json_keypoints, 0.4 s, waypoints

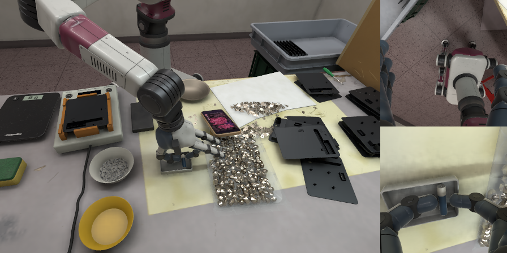R 593 -519 12, 15 14 -98, 72 67 20, 13, tips 0 -16 129, 23 102 129, 0 15 130, -23 102 129. L 500 209 323, 0 0 -100, 0 -100 0, 126, tips 0 76 145, 23 -74 147, 0 -74 147, -23 -74 147. Camera 787 -799 489, -38 59 -72, 82 57 4
{"right": {"points": [575.3, -535.3, 129.6, 581.3, -529.6, 8.7, 605.1, -507.5, 15.5], "thumb": [0.0, -16.4, 129.1], "index": [23.0, 102.1, 129.5], "middle": [0.0, 14.5, 130.4], "ring": [-23.0, 102.4, 129.0]}, "left": {"points": [500.0, 209.4, 443.4, 500.1, 136.3, 323.4, 499.9, 282.4, 323.4], "thumb": [0.0, 75.7, 144.9], "index": [23.0, -74.1, 146.5], "middle": [0.0, -74.1, 146.5], "ring": [-23.0, -74.1, 146.5]}}

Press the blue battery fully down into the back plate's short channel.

{"right": {"points": [574.9, -535.1, 126.5, 580.8, -529.5, 5.6, 604.8, -507.1, 12.5], "thumb": [0.0, -16.6, 129.2], "middle": [0.0, 13.9, 131.0], "ring": [-23.0, 102.5, 128.9]}, "left": {"points": [499.8, 209.5, 443.5, 499.9, 136.4, 323.5, 499.7, 282.5, 323.5]}}
